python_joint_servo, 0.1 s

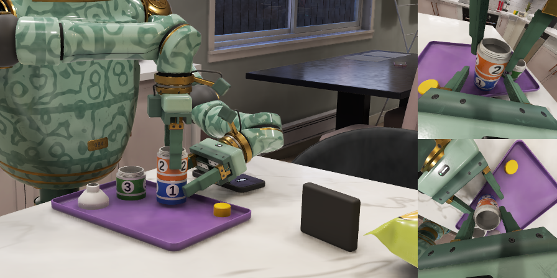R joints 97 29 -91 89 125 -109 43, 519 -135 88, 0 -1 -100, 79 -62 0, 53. L joints 54 -10 -23 48 110 -100 128, 521 -126 38, -24 -91 -34, -97 26 -1, 78. Torso joints 338. Camera 1354 -1004 421, -63 73 -24, 75 66 2
right.servo_j([1.685, 0.506, -1.582, 1.552, 2.176, -1.906, 0.752])
right.gripper.move(0.053)
left.servo_j([0.934, -0.175, -0.404, 0.845, 1.924, -1.740, 2.231])
left.gripper.move(0.078)
torso.move(0.338)

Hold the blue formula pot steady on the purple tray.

right.servo_j([1.654, 0.507, -1.550, 1.557, 2.157, -1.928, 0.573])
right.gripper.move(0.041)
left.servo_j([0.933, -0.187, -0.406, 0.829, 1.910, -1.723, 2.215])
